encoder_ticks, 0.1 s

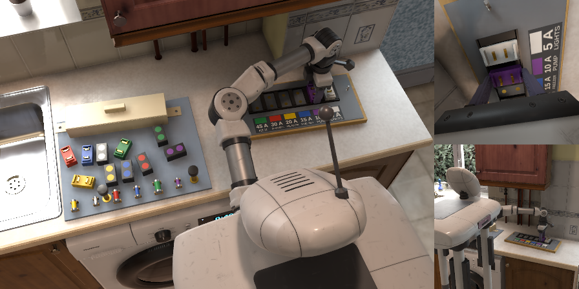R joints -2 105 96 77 74 87 24, 723 -359 47, -1 0 -100, -99 13 0, 61. Torso joints 617. Base. Camera -58 200 1252, 49 -14 -86, -30 -95 -1
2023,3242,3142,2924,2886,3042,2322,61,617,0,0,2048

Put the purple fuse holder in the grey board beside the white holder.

2023,3241,3143,2924,2887,3041,2321,76,617,0,0,2048
